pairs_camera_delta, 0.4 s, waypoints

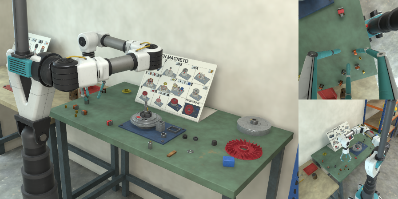R -297 -15 1850, -1 93 38, -100 -1 0, 61, tips 0 -37 199, 32 19 199, -32 19 199. Base. Camera 791, 1 -92 -38

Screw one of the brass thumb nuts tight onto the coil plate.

position x=-2 y=-1 z=+1 rotation rx=+0.1 ry=+0.5 rz=+0.5 grip=-1 thumb thumb_x=+0 thumb_y=+1 thumb_z=+0 index index_x=+0 index_y=+0 index_z=+0 middle middle_x=+0 middle_y=+0 middle_z=+0 | base forward=-10 left=+53 turn_left=+5.2
